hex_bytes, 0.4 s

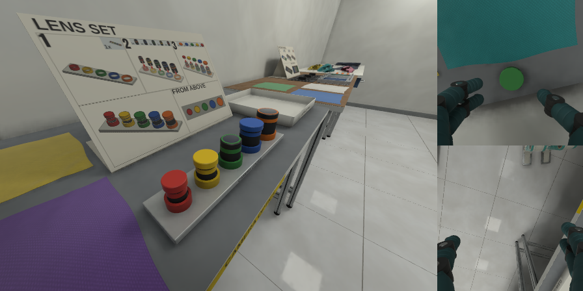R 382 -46 98, 0 100 1, -94 0 34, 126, tips 0 -75 146, 12 74 147, -12 74 147. L -739 132 140, 1 100 0, -85 1 -53, 69, tips 0 44 145, 12 -43 147, -12 -43 147. Base. Head 20 32. Camera 209, 0 53 85, 100 0 0

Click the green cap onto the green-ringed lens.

80080080080080080000080080080080080080080080080080281A91F80080080072A800800800800800800800800800800800800800800
